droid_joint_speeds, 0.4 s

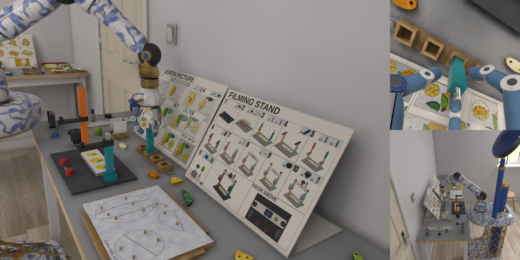R joints 22 50 -16 84 16 48 -133, 517 -288 101, 0 -1 -100, 0 100 -1, 42, tips 0 -29 146, 25 14 147, -25 14 147. Torso joints 589. Base. Camera 79 -1246 476, 51 79 -33, 85 -53 4

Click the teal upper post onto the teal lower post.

[0.00, 0.00, 0.00, 0.00, 0.00, 0.00, 0.00, 0.76, 0.000, 0.011, -0.001, -0.013, -0.007, 0.000, 0.011, -0.005, 0.000, 0.000, 0.000, 0.000, 0.000]
